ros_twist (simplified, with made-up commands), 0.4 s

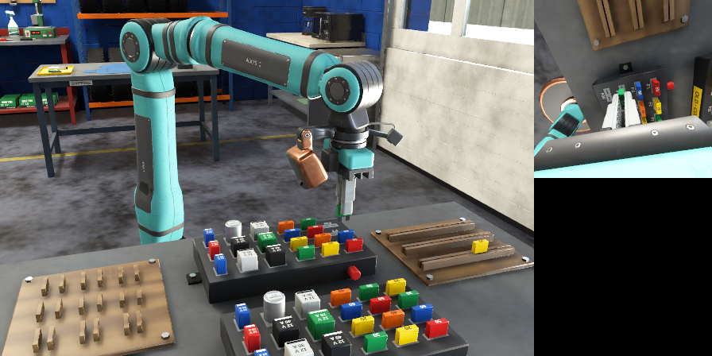R 513 334 89, 0 1 -100, 100 7 0, 8. Camera 1283 1 460, -91 22 -36, 23 97 0

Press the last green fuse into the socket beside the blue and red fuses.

twist: {linear: {x: -0.001, y: -0.003, z: -0.037}, angular: {x: 0.00, y: 0.00, z: 0.00}}
gripper: {position: 0.000}
